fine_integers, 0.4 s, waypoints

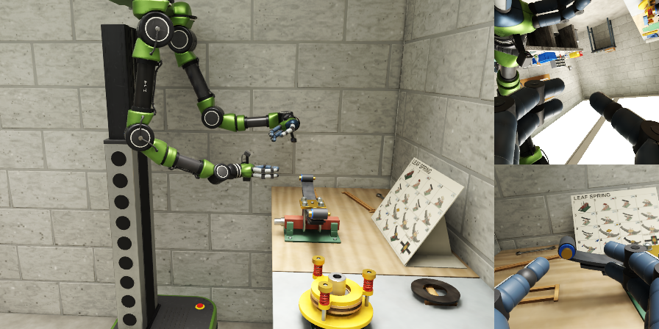R 516 -72 1037, 100 -5 2, -5 -100 0, 54, tips 0 -36 146, 12 35 147, -12 35 147. L 527 -18 1174, -43 -86 -28, 81 -50 31, 25, tips 0 22 145, 12 -20 147, -12 -21 146. Base. Camera 492 -1665 1435, -6 97 -23, 100 6 1
51552,-7223,103659,21759,-573,22140,5443,0,-3632,14579,1151,3504,14664,-1152,3537,14685,52659,-1772,117378,18745,7725,-11524,2509,0,2161,14506,1152,-2038,14673,-1152,-2077,14636,0,0,0

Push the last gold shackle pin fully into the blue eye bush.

51191,-7188,103981,21732,-568,22166,5491,0,-3661,14582,1151,3522,14664,-1151,3539,14700,52662,-1791,117410,18745,7708,-11487,2516,0,2168,14502,1151,-2027,14678,-1151,-2118,14593,29,-10,0
